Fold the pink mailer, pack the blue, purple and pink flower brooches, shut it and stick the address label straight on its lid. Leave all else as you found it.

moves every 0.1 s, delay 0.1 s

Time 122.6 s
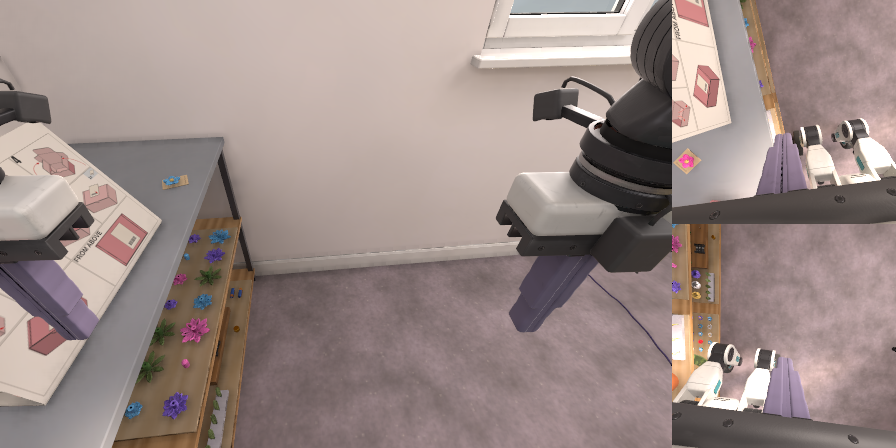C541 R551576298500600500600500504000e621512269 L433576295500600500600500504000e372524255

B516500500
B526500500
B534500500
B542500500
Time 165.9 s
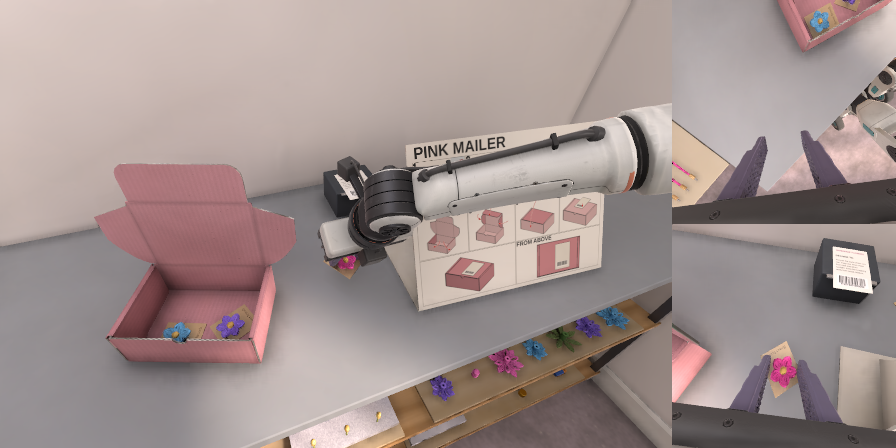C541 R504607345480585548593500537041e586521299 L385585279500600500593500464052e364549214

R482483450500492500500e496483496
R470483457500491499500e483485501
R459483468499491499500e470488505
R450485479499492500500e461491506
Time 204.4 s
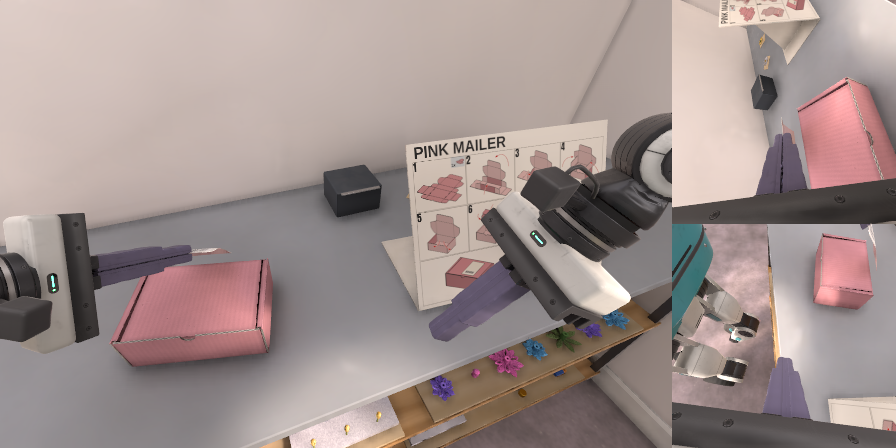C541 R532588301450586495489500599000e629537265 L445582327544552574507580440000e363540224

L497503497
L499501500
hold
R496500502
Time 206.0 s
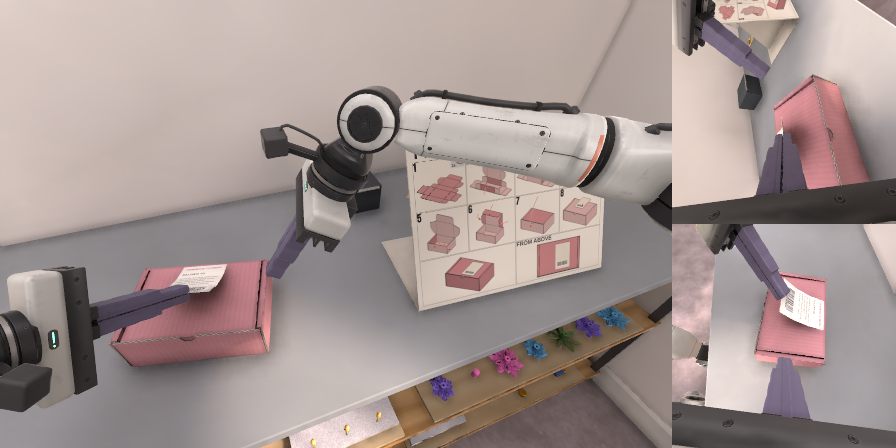C541 R471592331451587496490499599000e573536304 L444596321544553573506579439000e363542220

R448507521 L501512495
R448512515e444506500 L501513495
R448518509e443507494 L500513496500499500500e501500501
R451521504 L500512497e500499505
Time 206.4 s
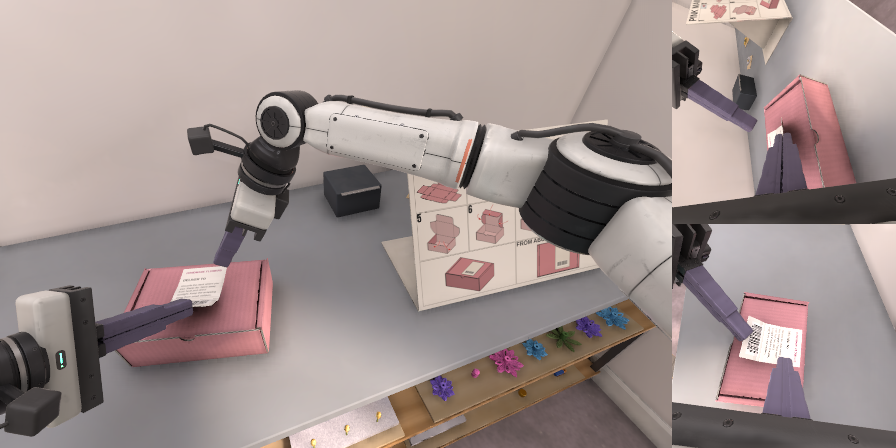C541 R445599338450587497490498599000e548539304 L445602318543553573507579439000e363543220

R470520502 L501508499e500498504
R491516502 L500504499e500500502
R501515503 Le500500501
R501514501
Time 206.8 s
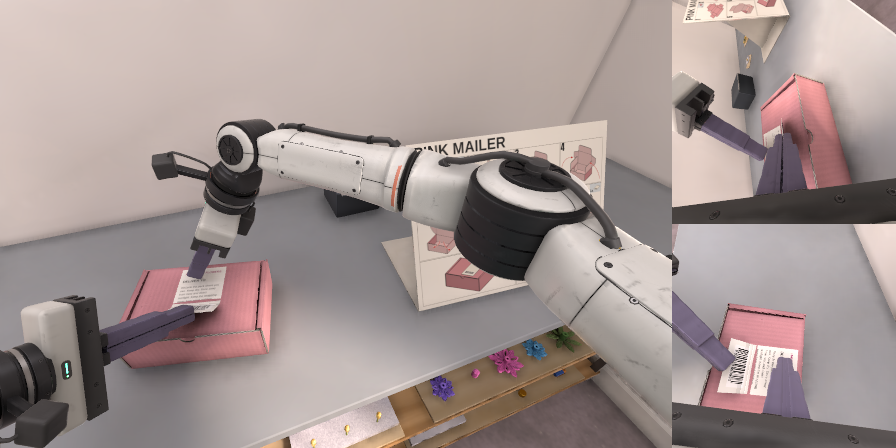C541 R440605338450587498491497600000e539544302 L445603318543552574507580440000e363543221

R500509501
hold
hold
L501503500498500500513
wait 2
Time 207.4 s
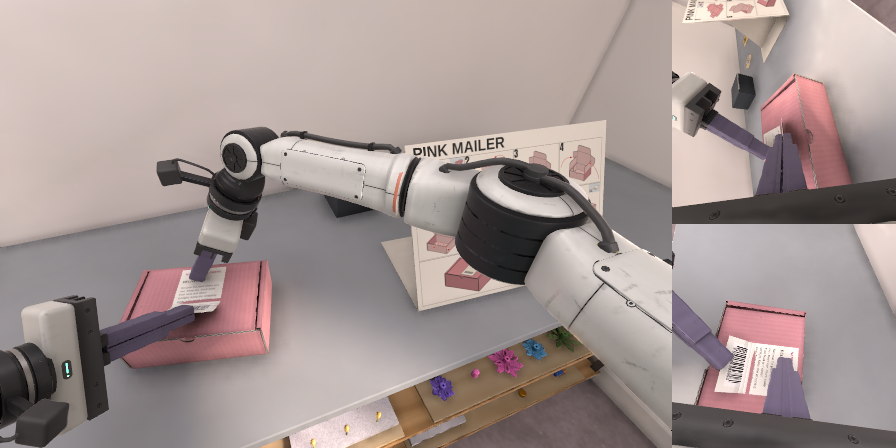C541 R440606338449586498491497600000e539544302 L445603319543552574507580440000e363543222

L500502500
hold
hold
hold
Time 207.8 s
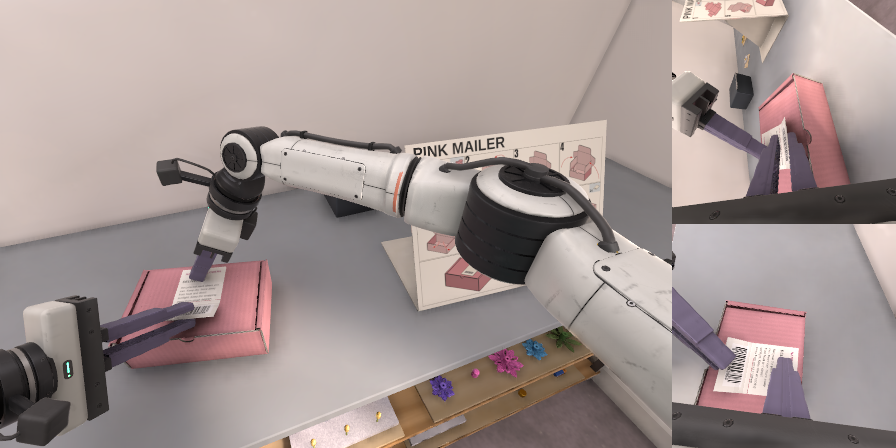C541 R440606338449586498491497600000e539544302 L445604318543553573507579439013e363542222

hold
hold
hold
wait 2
L496498496496500499500
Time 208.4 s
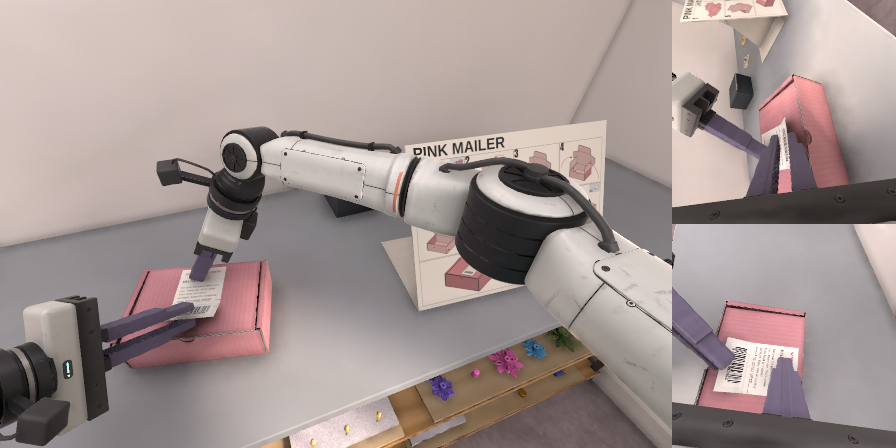C541 R440606338449586498491497600000e539544302 L444604318543554573507578438013e363542222

L492496490493500499500
L490495490493500499500
R500506500 L488495492493500499500
R500503500 L482493494493500499500e502497482
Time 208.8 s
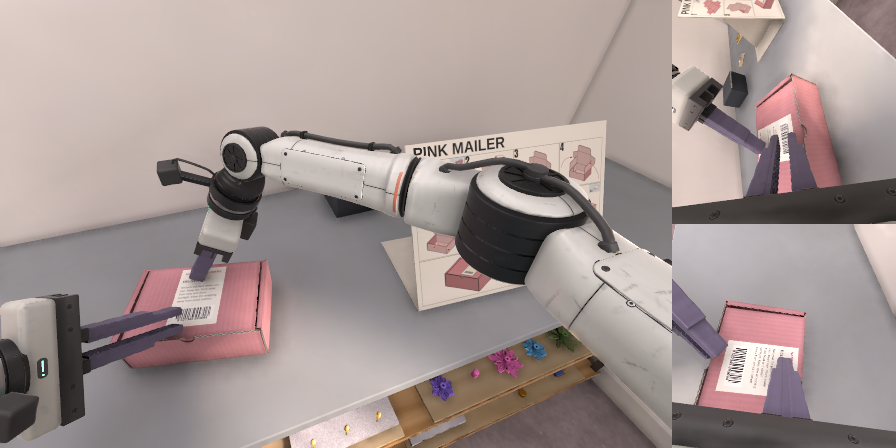C541 R440606338449586498491497600000e539544302 L440601314544560567508571430013e364544213

R500498500 L475492494492500499500e503495481
R500494497 L471490494490500500500
R501494488 L468484497486498502500
R503497481 L465479502482495505500
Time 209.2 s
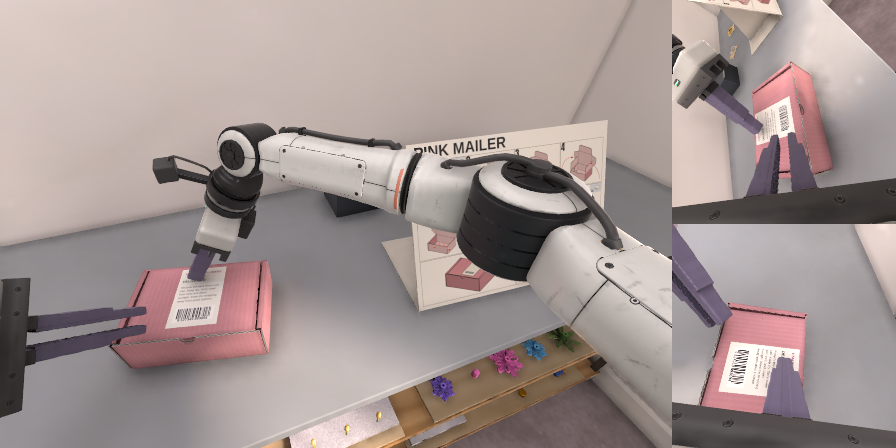C541 R441604335450587498491497600000e541543303 L426595312541572556509558419013e365543207

R503500480 L464476508478493509500
R502503484 L463473511475491511500
R501510491 L463470513474490512500
R501513497 L468473511478491512500
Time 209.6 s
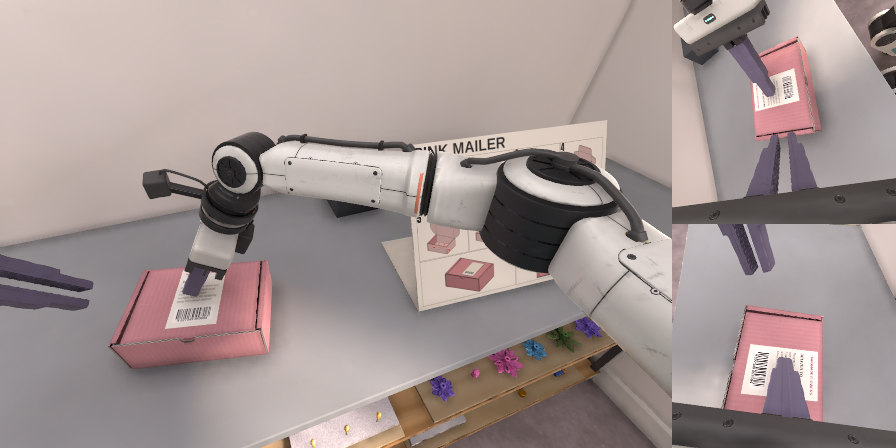C541 R441606329450587498491497600000e545543304 L412584316525591533513531406013e363538227

R500508499 L483485506487495507500
R500505499
R500500499 L498501501
R501495494
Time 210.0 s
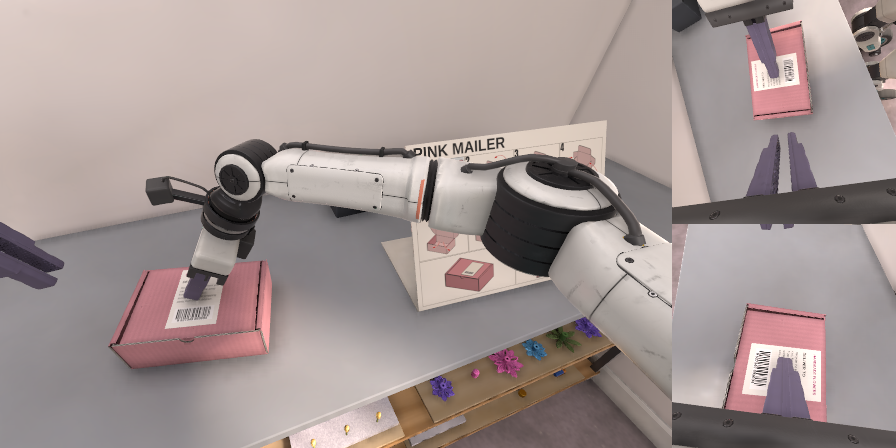C541 R441606329450586498491497600000e546544304 L407580317519596523515520403013e364535235

R501493484e505489502 L500500501
R502495477e509489502 Le501497501
R502499480
R502503486
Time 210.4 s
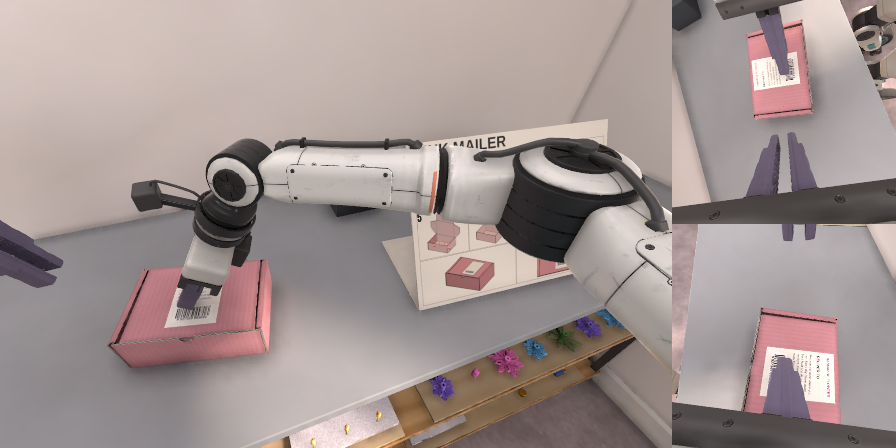C541 R442604320450587498491497600000e549540304 L407580317518596523515521403013e364534235

R501510493
R500513498
R500509500
R501506500
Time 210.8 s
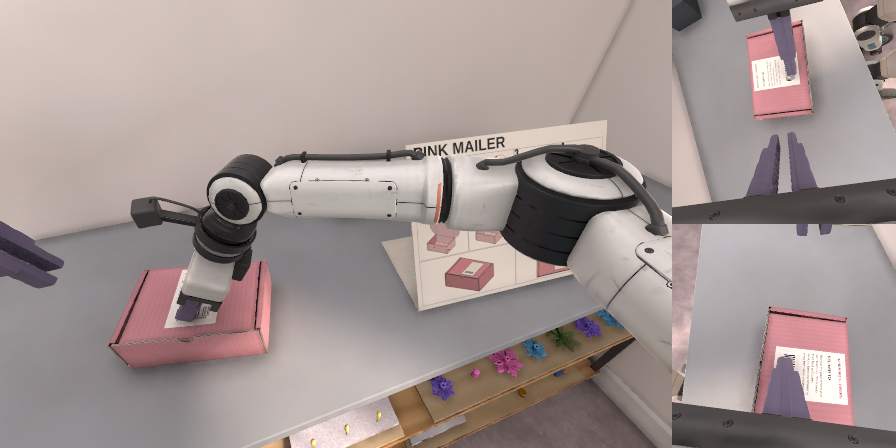C541 R442606319449586498491497600000e549541305 L407580317518596523515521403013e364534236

R501500500
R501494500
R500488500
R500487500
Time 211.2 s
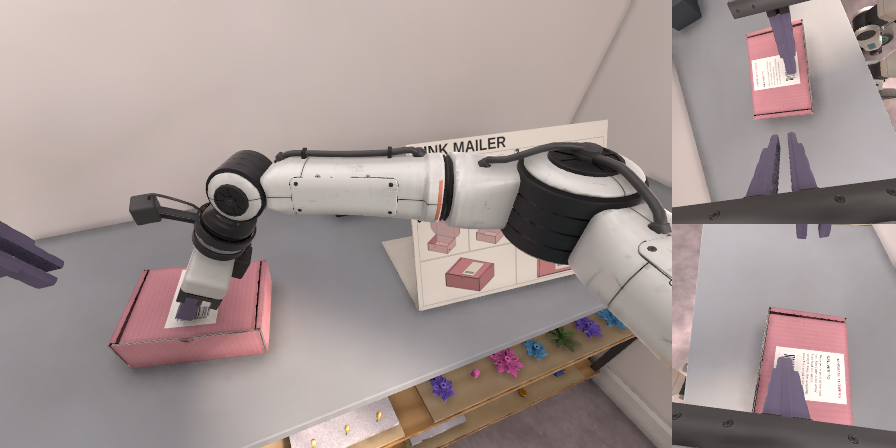C541 R442603319450586498491497600000e549540304 L407580317518596523515521403013e364534235

R500493500
hold
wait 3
R500500500 L501500499
hold
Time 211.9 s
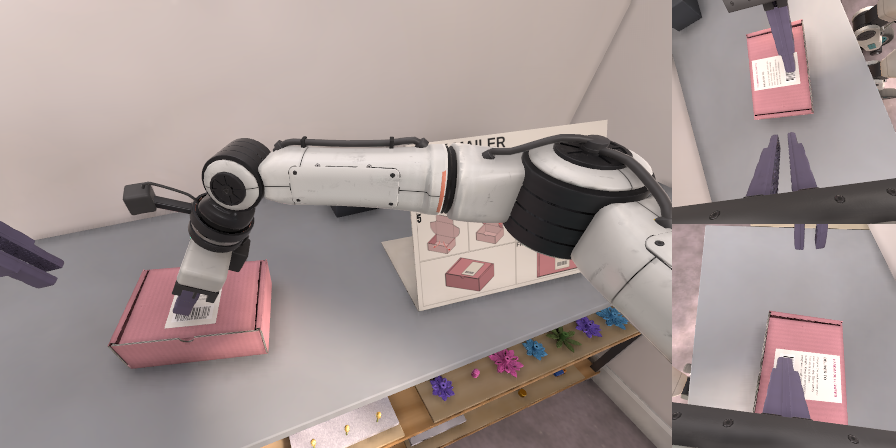C541 R442602319450587498491497600000e549539304 L407580317518596523515521403013e364534235

hold
hold
R513484503500500499540 L500500500500500500540
R527470506501501498540e523479502 L500500500500500500540
R537468508504501495540e528471500 L500499500500500501540
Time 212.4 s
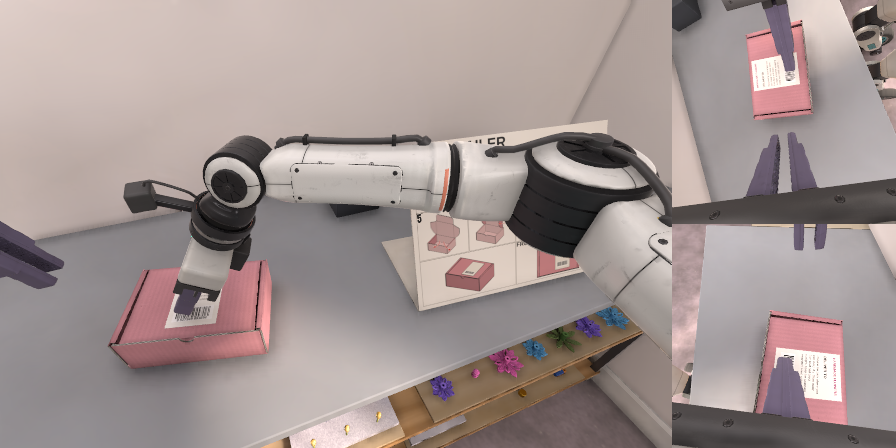C541 R448596320451587499492496600000e555535305 L407580317518596523515521403013e364534235

R542475507506501492540e525471498 L500500500500500501540
R546479507507502489540e523471496 L500500500500500500540
R550480507508503486540e520471494 L500500500500500500540
R552480508509503485540e519471492 L500500499500500500540
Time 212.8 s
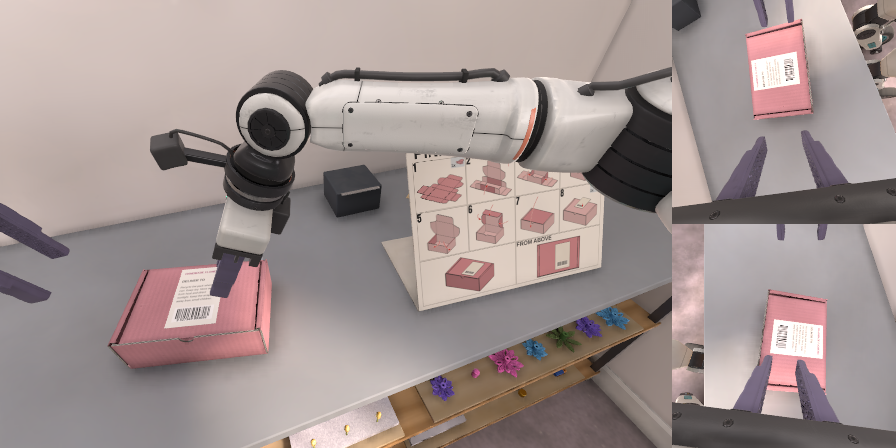C541 R468585324465593510493486599064e565522303 L407580317518596523515521403053e364534235

R548481507508503487536e518473491 L500500500500500500540
R530488504505502492500 L500500500500500500536
hold
hold
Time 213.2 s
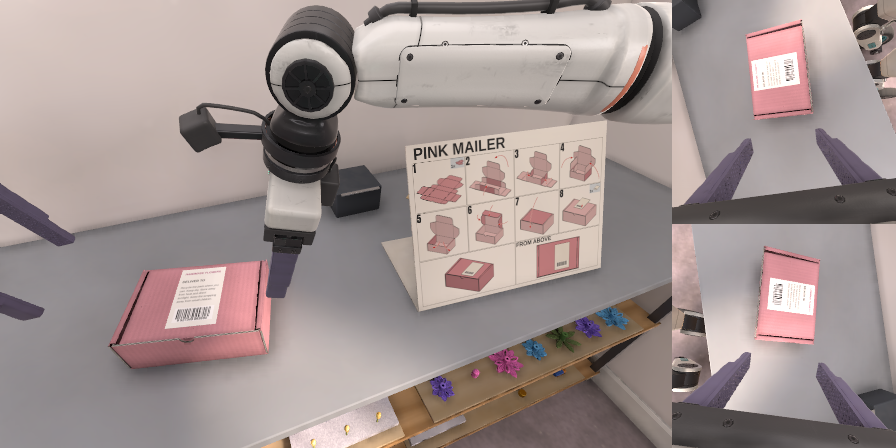C541 R481580325477595519494479598100e571515301 L407580317518596523515521403099e364534235

hold
hold
hold
hold
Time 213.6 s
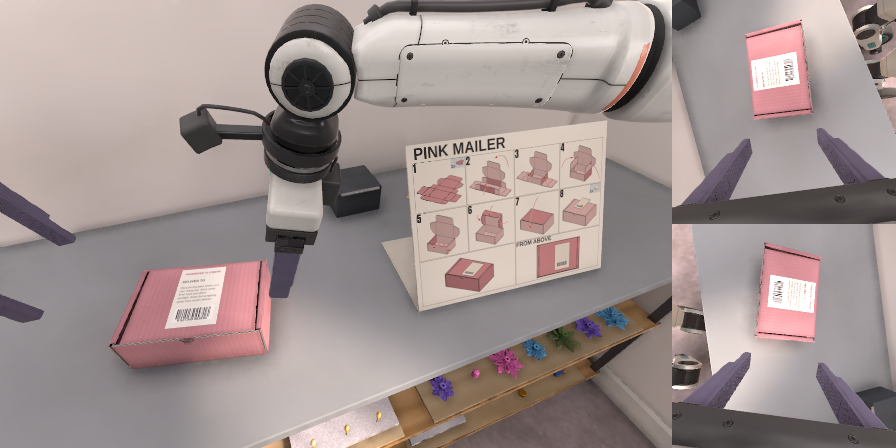C541 R481580325477596519494479598100e571515301 L407580317518596523515521403099e364534235

hold
hold
hold
hold
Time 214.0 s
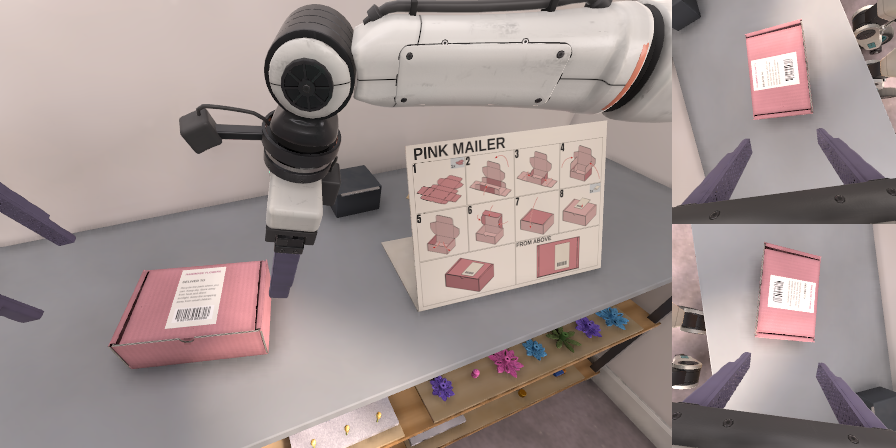C541 R481580325477596519494479598100e571515301 L407580317518596523515521403099e364534235

hold
hold
hold
hold
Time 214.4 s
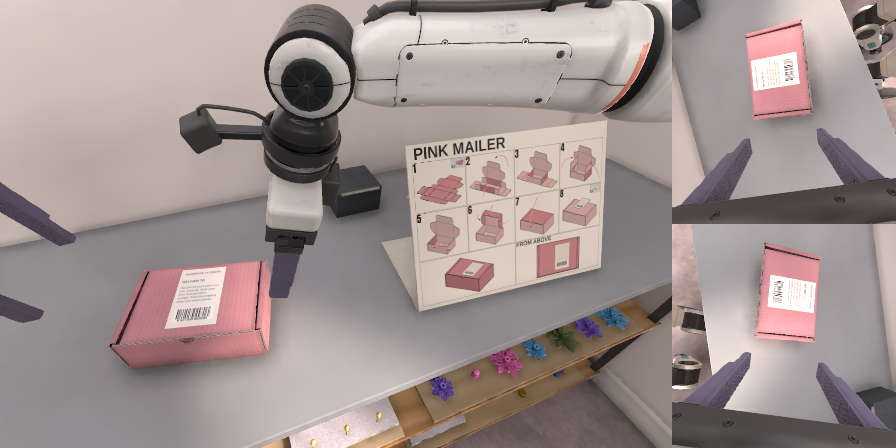C541 R481580325477596519494479598100e571515301 L407580317518596523515521403099e364534235

done
